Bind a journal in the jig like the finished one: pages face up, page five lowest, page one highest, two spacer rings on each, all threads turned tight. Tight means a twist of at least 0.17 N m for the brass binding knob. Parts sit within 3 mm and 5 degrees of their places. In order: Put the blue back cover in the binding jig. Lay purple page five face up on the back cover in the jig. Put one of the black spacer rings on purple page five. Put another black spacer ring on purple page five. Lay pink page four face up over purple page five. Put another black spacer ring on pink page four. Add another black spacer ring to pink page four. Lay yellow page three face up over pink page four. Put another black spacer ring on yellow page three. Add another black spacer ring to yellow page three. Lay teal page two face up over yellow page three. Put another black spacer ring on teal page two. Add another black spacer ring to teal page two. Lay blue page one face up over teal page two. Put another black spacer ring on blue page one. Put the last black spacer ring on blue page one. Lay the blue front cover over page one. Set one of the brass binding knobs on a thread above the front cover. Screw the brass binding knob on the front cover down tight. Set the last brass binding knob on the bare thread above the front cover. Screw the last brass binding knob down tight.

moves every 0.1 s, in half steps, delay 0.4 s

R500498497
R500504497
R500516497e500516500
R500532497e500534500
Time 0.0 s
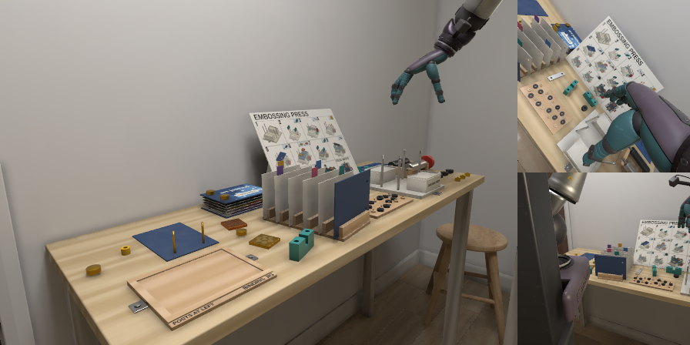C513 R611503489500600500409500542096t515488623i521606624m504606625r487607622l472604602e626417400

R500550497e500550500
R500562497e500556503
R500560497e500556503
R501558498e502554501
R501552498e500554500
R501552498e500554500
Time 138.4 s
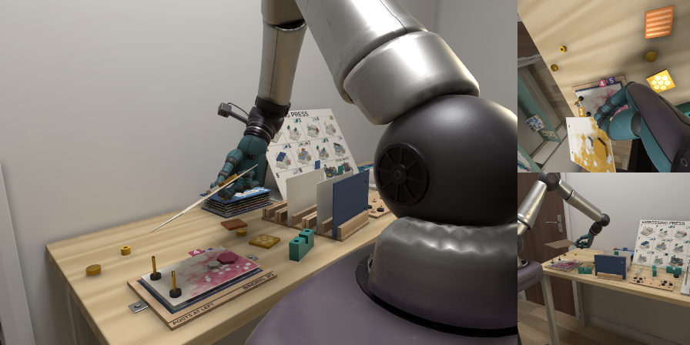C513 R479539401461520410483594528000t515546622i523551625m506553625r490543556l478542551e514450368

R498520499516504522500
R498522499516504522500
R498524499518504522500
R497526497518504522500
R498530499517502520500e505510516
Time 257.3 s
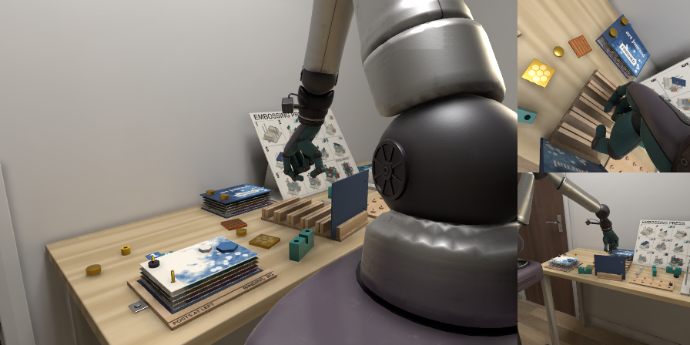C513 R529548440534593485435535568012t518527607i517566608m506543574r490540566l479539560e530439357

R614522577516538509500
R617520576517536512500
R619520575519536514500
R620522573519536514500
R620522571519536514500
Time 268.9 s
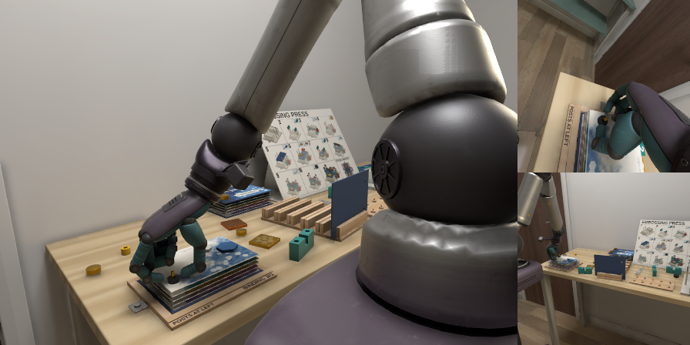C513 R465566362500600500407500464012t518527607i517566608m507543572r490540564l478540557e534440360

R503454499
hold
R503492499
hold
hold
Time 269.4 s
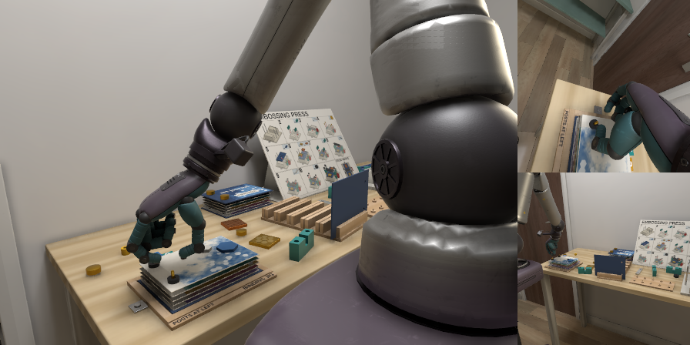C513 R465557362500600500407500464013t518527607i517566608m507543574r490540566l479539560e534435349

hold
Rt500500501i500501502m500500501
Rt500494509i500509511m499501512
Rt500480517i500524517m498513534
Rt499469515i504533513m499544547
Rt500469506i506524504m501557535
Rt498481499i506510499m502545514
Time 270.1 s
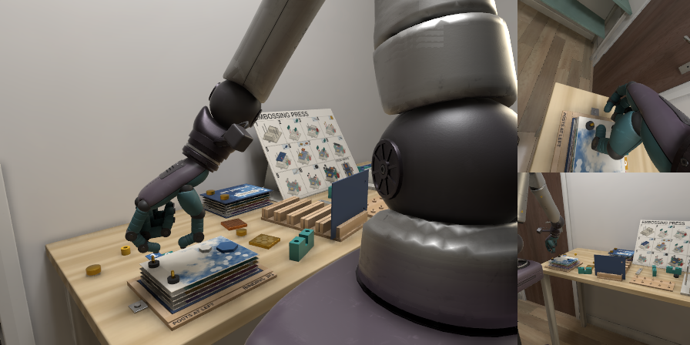C513 R465554361500600500407500464013t518527608i517567610m507543575r490540566l479539560e535433345

Rt498492498i503504499m501524501
Rt498497499
hold
hold
R505490504499494497500t500517502i500488501m500488500
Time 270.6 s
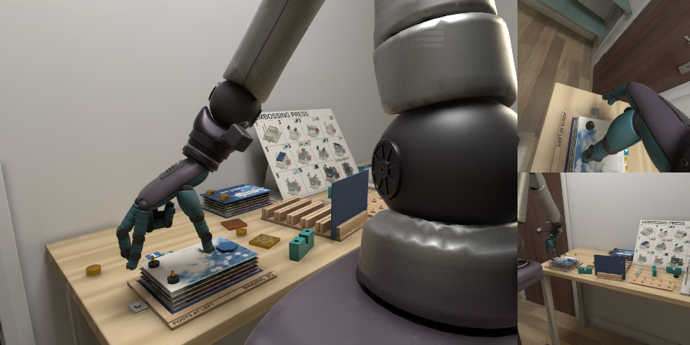C513 R465554361500600500407500464095t517490623i523599626m506601626r490540566l479539560e535433345

R512482508500486494500
R522480517500474487500t500514501i500489500m500489500
R533486523500466481500t499510500i500491500m500488500
R540492527499462477500t499510500i500490500m500488500
R542494528499460477500t500512500i500490500m500488500
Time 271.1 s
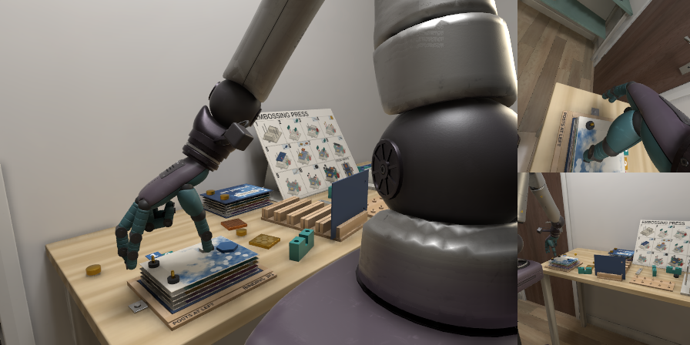C513 R465554362501600500407500463086t515497625i523597626m506599626r490540566l479539560e535433345

R542496528499458477500t500510500i500490500m500488500
R542496528499456475500t500509500i500489500m500488500
R542498528499458475500t500509500i500488500m500488500
R542498528501458475500t500511500i500486500m500487500
R542500526501458475500i500494500m500495500
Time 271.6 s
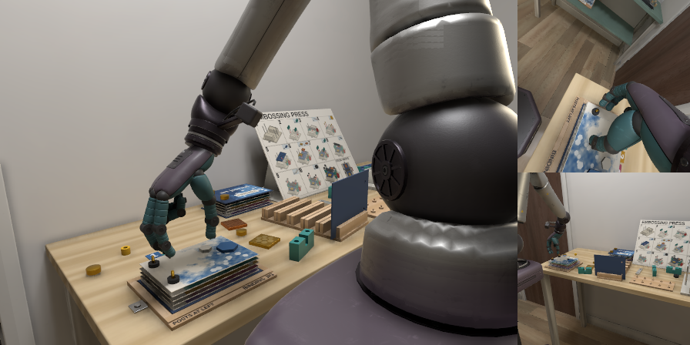C513 R472551367514599501420512441050t515516625i523581626m506581626r490540566l479539560e533434346

R544500526501458475500t500506499i500496499m500497499r500501499l500500499
R544502526502458473500t500504499i500496499m500497499r499500500l500499500
R546502529502458473500t500504499r500500499l500500499
R547504531501460471500r500500498l500501498
R551504532501460471500t500501500i500501500m501500500r500501500l500501500
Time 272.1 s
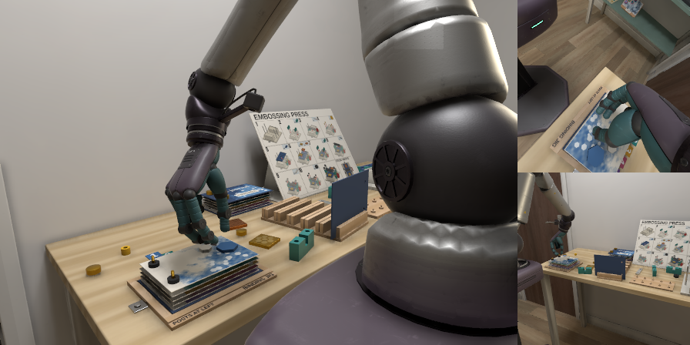C513 R481551373530595508446524420020t515530625i523564626m506564626r490540566l479539560e529436352

R551504532501460471500t500502500i500499500m500499500r500500499l500500499
R553504533501460471500t500501500i500499500m500500501r500500501l500499501
R550502534501462471500t500502499i500498500m500499500r500500499l500500499
R550496534499462470500t500498500i500501500r500500502l500500501
R549492532499462468500i500501500
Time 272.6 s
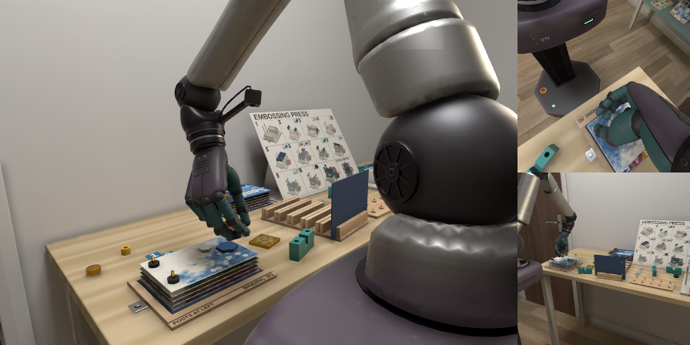C513 R492552380544588520478532408012t515534624i523561625m506561625r490540565l479540558e524439357

R551488532497462468500t500498501r500500501
R551488532497462468500
R553486533497464470500
R553486531495464469500
R555484532496464467500
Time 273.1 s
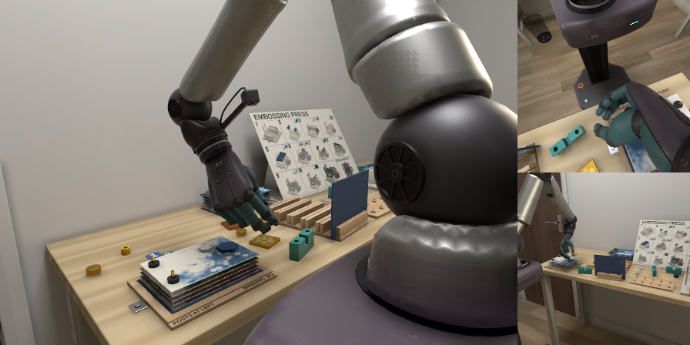C513 R503551388554577534511533406012t515533624i523561625m506560625r490540566l478539559e520442360

R555484532496462467500
R555484532496462467500
R557484532495464469500
R557484532495464469500
R558486535493464469500
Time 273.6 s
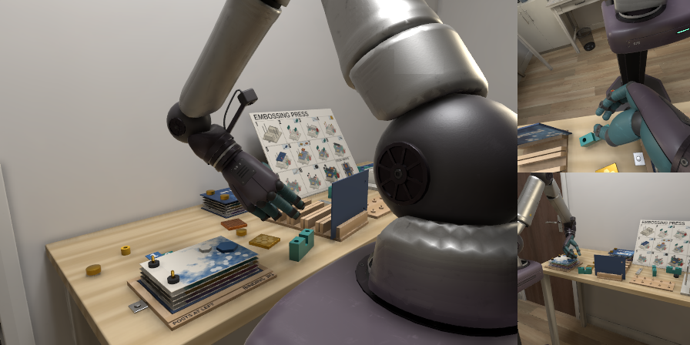C513 R514548395560565547543524413012t515533624i523561625m506560625r490540566l478539559e516444362

R556488534492466470500
R552498535494474477500
R544506533498484487500
R529508522500492494500
R515506511
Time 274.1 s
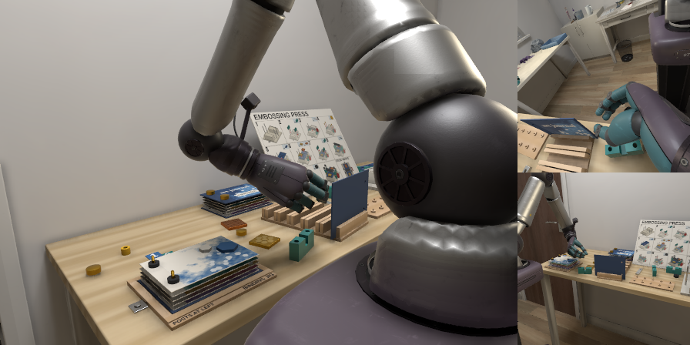C513 R525544403559554560568507427012t515533624i523561625m506560625r490540566l478539559e515445362

hold
hold
hold
R504506508
R509516518
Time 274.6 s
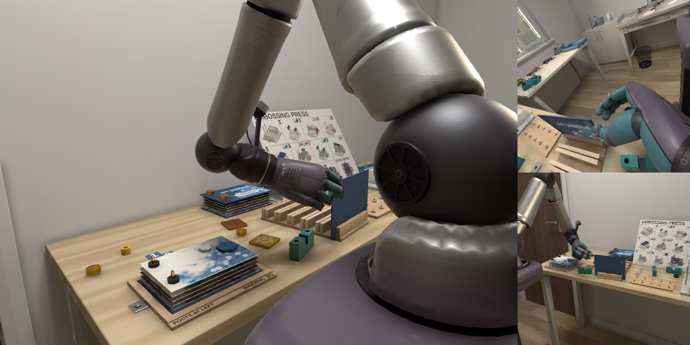C513 R532545408557550565575500434012t515533624i523561625m506560625r490540566l478539559e514446364

R515522526
R519524527
R521520525
R520518523
R514512515
R508506507
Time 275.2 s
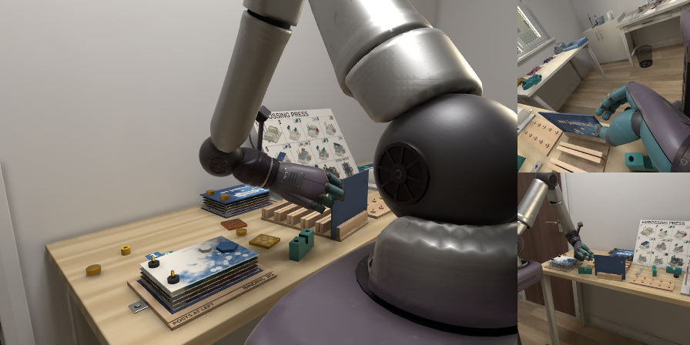C513 R534548411557550565575500434012t515533624i523561625m506560625r490540566l478539559e514448366

hold
hold
hold
Rt500505500i500496500m500496500
hold
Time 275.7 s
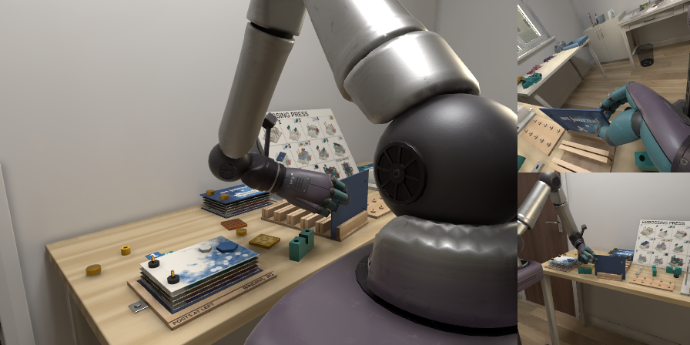C513 R537551415557550565575500434012t515533624i523561625m506560625r490540566l478539559e514451370

Rt500505500i500496500m500496500
Rt500505500i500496500m500496500
Rt500505500i500496500m500496500
Rt500501500i500495500m500498500
Rt500508498i499497499m499497499
Rt502521491i498492496m499492495r500500498l501500498
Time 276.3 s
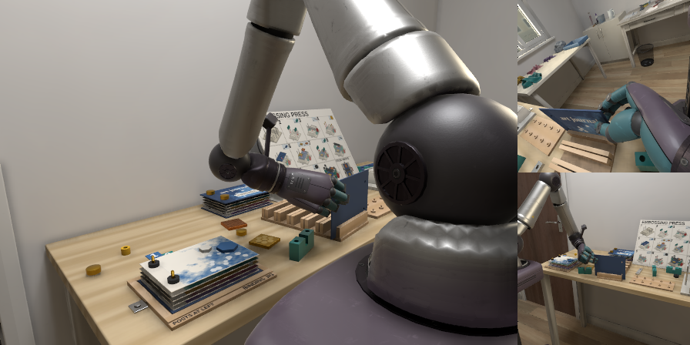C513 R537551415557550565575500434003t515538625i523556625m506556625r490540566l478539559e514451370

Rt504533483i497487493m499486492r500500497
Rt505534481i496484492m499484491r500500497l501500497
R501494498t504533482r500500497
R501476498r500500497l500500498
R501454498i501482492r500500497l500500498
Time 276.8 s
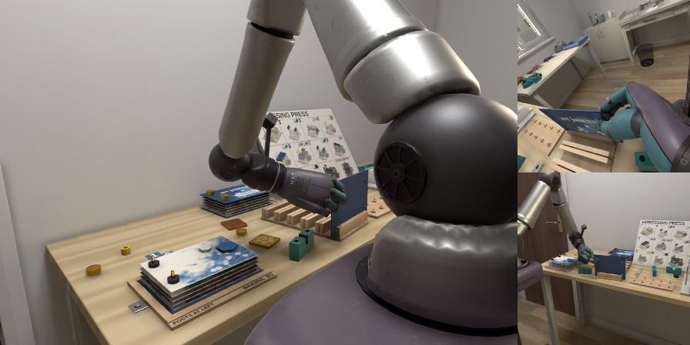C513 R537551415557550565575500434000t515541624i524554625m506554625r490540565l479539558e514451370

R501436498504504501500r500500497l500501498
R499432496508508500500
R498450493517516499500t506532483r500501498l500501498
R494470492526524498500
R493488489532530497500
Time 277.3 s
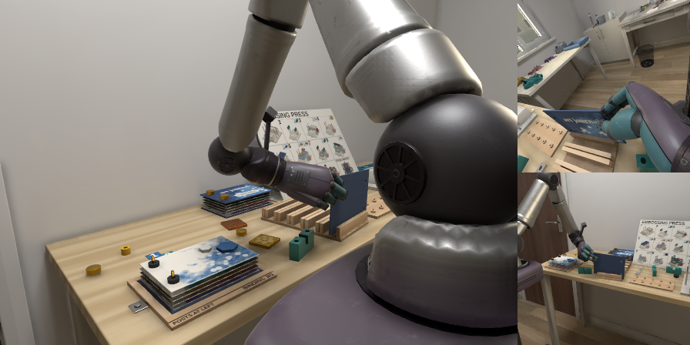C513 R537546415557550565575500434000t513542624i519554625m504554625r490540560l479539554e515449368

R493496489534532498500r499501498l500501499
R493502489534532498500
R493502489534534498500
R493504489534534498500t504532483r500502499
R493504489534534498500
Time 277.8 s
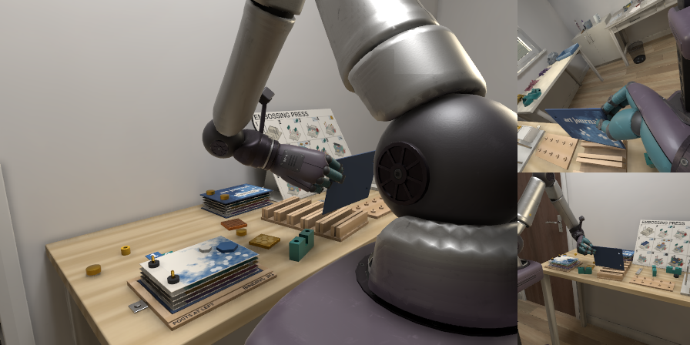C513 R536538414567540563565510425000t514542624i519555625m504553624r491541558l479541552e516446364

R493504489534534500500
R492504491532534499500
R492504491532536499500
R492504491532536499500
R494504494532536499500t503532483
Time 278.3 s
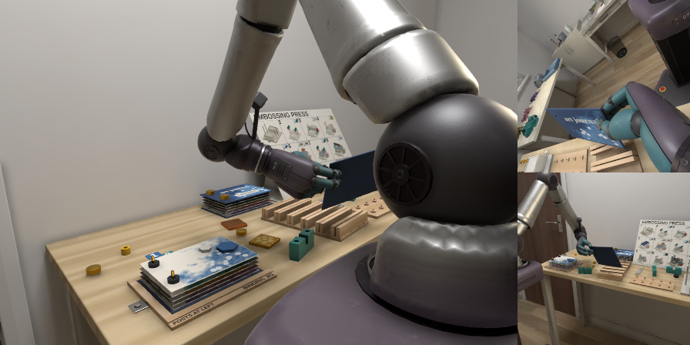C513 R534538411581524553545530416000t514542624i519555625m504553624r490543556l478542551e511450367

R494504494532536499500
R494506494532536499500
R494506494532536499500
R494506494532536499500
R491508495530536499500
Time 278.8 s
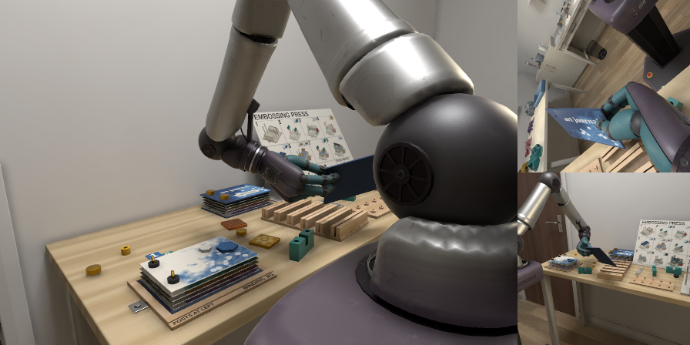C513 R533538409593514534523549416000t514542624i519555625m504553624r490543556l478542551e509453370

R491510495530536499500
R490510497530536499500t502532483i500481491
R490510497530538497500
R490510497528538496500i499483492
R490512497527538494500i496487494
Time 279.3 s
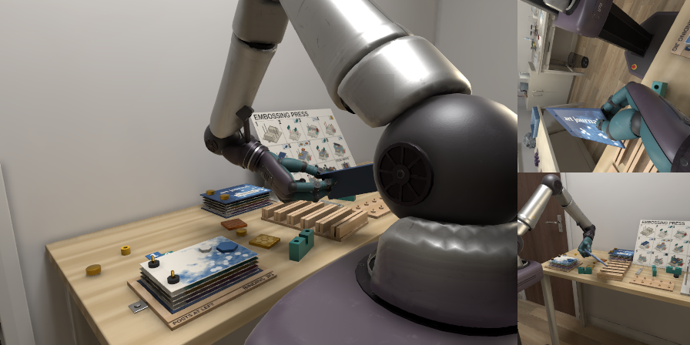C513 R531540407599508511503567426000t514542624i519555625m504553624r490543556l478542551e508455372

R489512496525538493500i495490495
R487512496524540491500
R485512495524540491500i497487494
R483510493524542491500
R483508493522542490500
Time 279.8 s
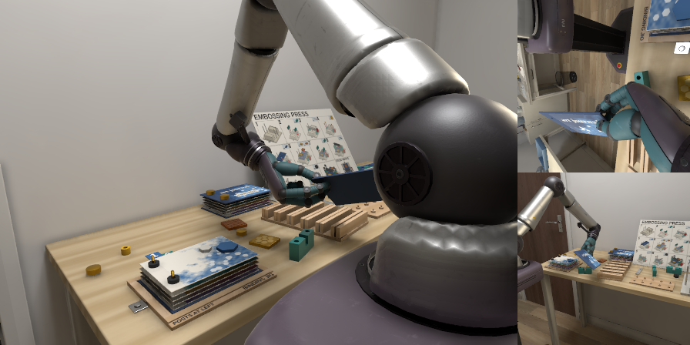C513 R529542406599506485487581443000t513541624i525553625m504554625r490543556l478542551e508458374

R481506492522542490500
R481506492519542491500
R478506491519542491500
R476506490519542491500
R473504492519542491500t505533483i495486494
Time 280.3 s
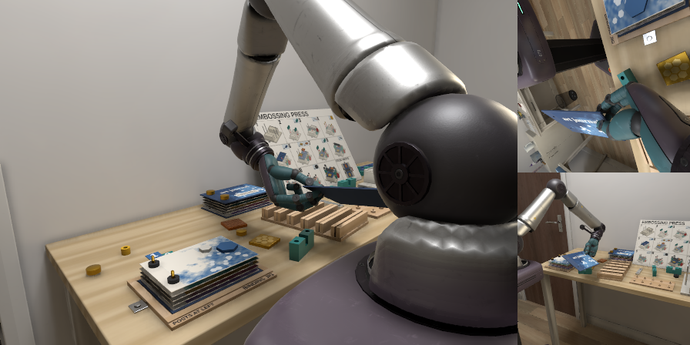C513 R525545404590504457478590463000t513542624i525553625m504554625r490543556l478542551e507460377

R471502491518544491500
R469502492515544492500
R466502494513546491500i497484493
R464502495513546491500
R459502496511546491500
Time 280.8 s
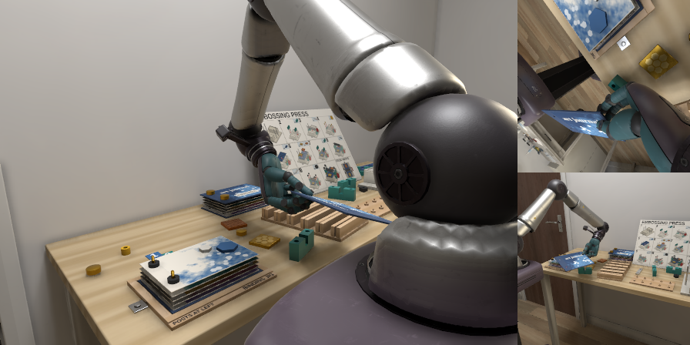C513 R519546401573507432476596484000t513542624i523554625m504554625r490543556l478542551e508461378

R457502497509546490500
R457502497507546490500
R456504499505546489500
R454504498504546489500
R454504498504546489500
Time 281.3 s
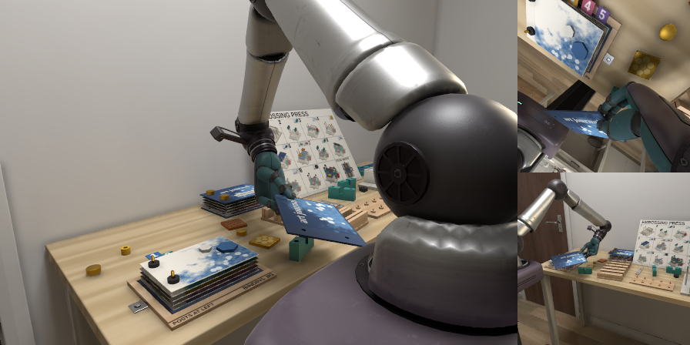C513 R510547399548510413480598501000t513542624i523553625m504554625r490543556l478542551e509461378

R454502500502546488500
R452502500502546488500
R452504500500546487500
R450506499500546487500
R450506499498546487500
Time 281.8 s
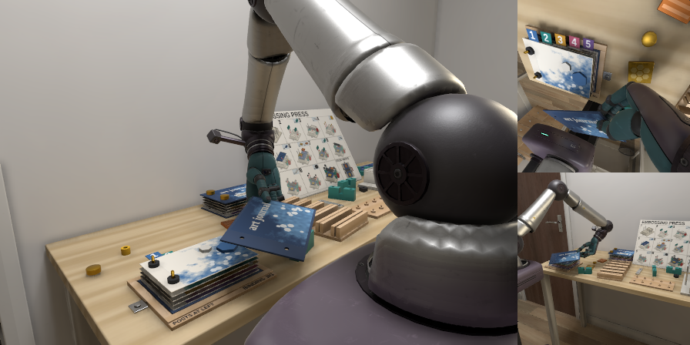C513 R499548399517511402490599510000t513542624i523553625m504554625r490543556l478542551e508462378

R452508500497544489500
R458512500497540489500
R471520499499530491500t506533483i497484492
R482528498
R492524498499508497500
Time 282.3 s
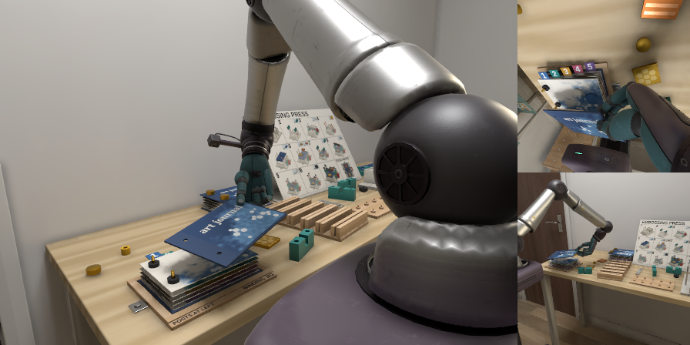C513 R487549399485511402503599511000t513542624i523553625m504554625r490543556l478542551e508461378

Rt506534482i493488494m500484491
hold
hold
hold
R501504498496500499500i498485493m497485491
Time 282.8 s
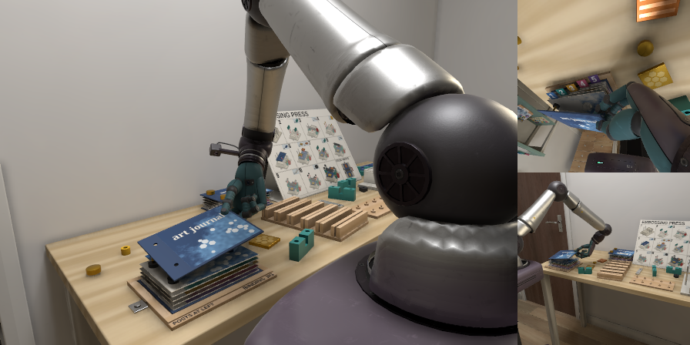C513 R481554399469511405510599508000t513541624i527551624m505554625r490543556l478542551e506463378

R499508496490502497500
R497510495487502496500
R498510493485502493500
R498510493485502493500
R500510494487502494500t506535481i492488494m496484491
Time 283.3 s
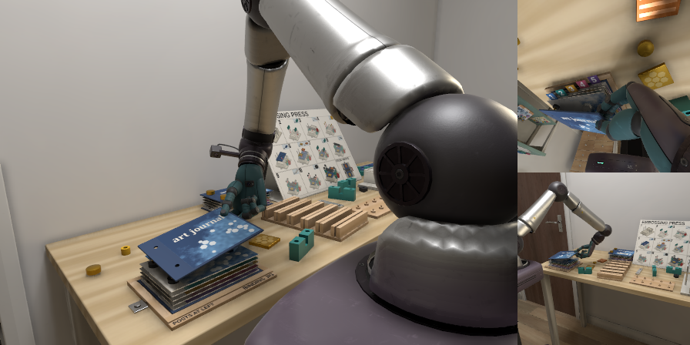C513 R481554399469510405510599507000t515541625i527551624m508554625r490543556l478542551e506463379

R499506496
hold
R501500498
hold
hold
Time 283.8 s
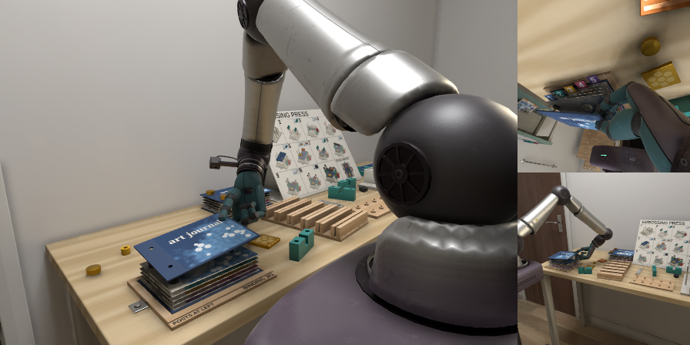C513 R481556398468502405515599497000t515541624i523552624m509554625r490543556l478542551e505468382

R503500499499500502500
R503500499501502504500
R503500499502502507500
R501502496
R501506496
R501510496503500499500
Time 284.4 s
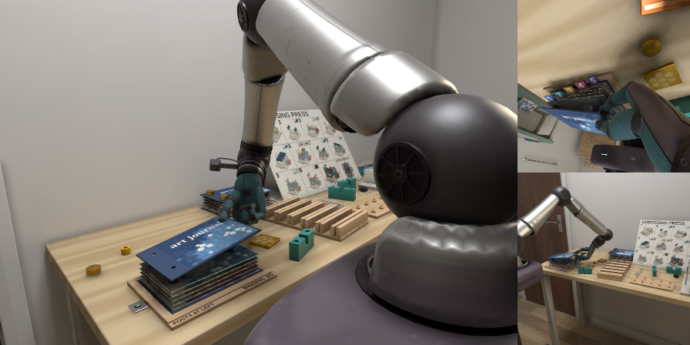C513 R481557398468501405514599496000t515541624i521553625m509553624r490543556l478542551e505469382

R501506498506500495500
R501498498506500494500
R501494498506500495500m496484490
hold
hold
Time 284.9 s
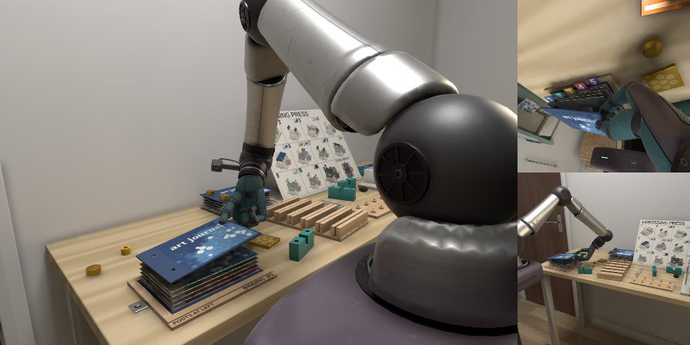C513 R481558398467502406512599497000t515541624i521553625m509553624r490543556l478542551e506469382

hold
Rt503518493i500492497m499492496
Rt500499500i500499500m501500500
Rt500498500i500502500m500502500
Rt500497500i499504500m500504500
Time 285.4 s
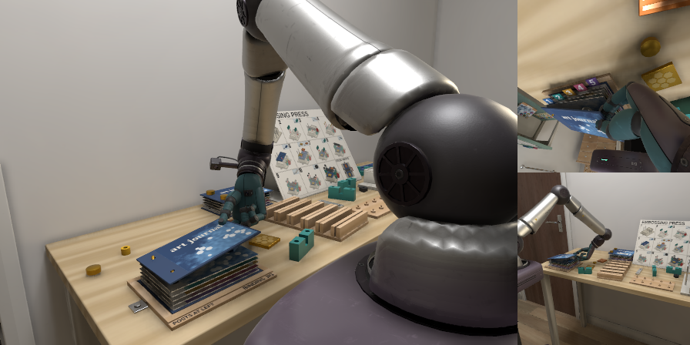C513 R480558398467505406515599500000t515541624i520553625m507553624r490543556l478542551e505467381

Rt500490499i500511500m500510500r500499502l500499501
Rt500489499i501511500m500510500r500497503l500498504
Rt500493499i501506500m499506500r500499505l500499503
Rt501498500i501502500m499504501r500499503l501499506
R501500498505500497500i502500500r500500502
